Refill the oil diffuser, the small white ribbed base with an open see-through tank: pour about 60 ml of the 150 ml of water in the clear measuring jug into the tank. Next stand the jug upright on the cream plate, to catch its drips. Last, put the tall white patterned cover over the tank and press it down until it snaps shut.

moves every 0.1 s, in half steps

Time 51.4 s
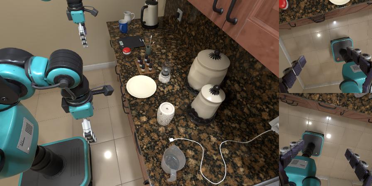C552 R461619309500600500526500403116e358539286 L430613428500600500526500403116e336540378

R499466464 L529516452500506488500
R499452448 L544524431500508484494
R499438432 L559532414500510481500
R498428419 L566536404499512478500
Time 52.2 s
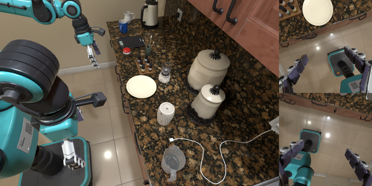C552 R462598286500600501526501403116e355539283 L451625400522598498513495401106e336540374

R498452450 L571538398498512476500
R499466464 L571538398498512476496
L570538397497514475500
L570538397497514475497
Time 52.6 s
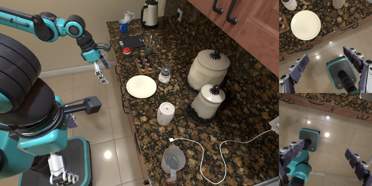C552 R462592279500600500526501403116e355539283 L464633381535593495504493400102e341541372

L569538399497514475500
R497496501 L570538400497514475500
L569538399497514475500
L569538399498514476497
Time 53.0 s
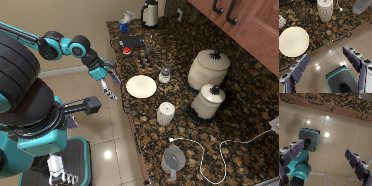C552 R462592278500600500526500403116e355539283 L477641363548587490494492400099e350543369

L569538399498514476500
L570538400498514476500
L571538398497514477500
L570538397497514477500
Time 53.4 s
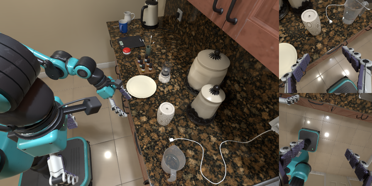C552 R462592278500600500526500403116e355539283 L490648345559579486485493401096e361549364

L569538399497514475500
L569538399497514475500
L568538401497512475500
L570538400498512476500
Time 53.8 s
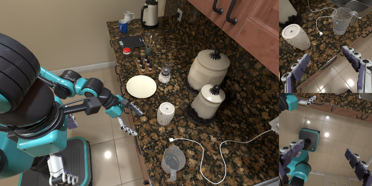C552 R462592278500600500526500403116e355539283 L503656326569570479476495403096e373557358

L570538400498514476500
L569538402498514476500
L563536407497512477500
L555530417498512480500
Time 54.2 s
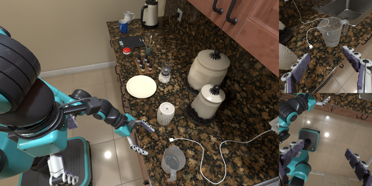C552 R462592278500600500526500403116e355539283 L515663308576559473468498405096e384569350

L543522437498508485500
L529514457500506488500
L514506481
L504500493499502497500
